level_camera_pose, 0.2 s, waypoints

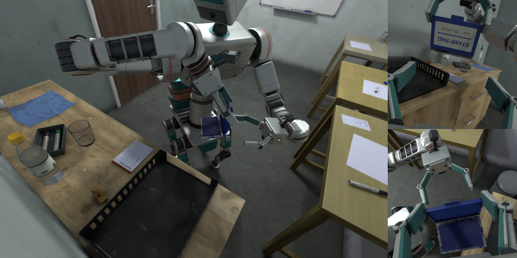R 144 355 464, 62 78 -1, 0 0 -100, 108. L 198 460 481, -99 -11 -13, -13 0 99, 132. Camera 632, 4 69 72, 100 -6 0
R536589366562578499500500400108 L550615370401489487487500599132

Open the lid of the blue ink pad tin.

R509593359555579474458500409097 L572613379402490486486500599132
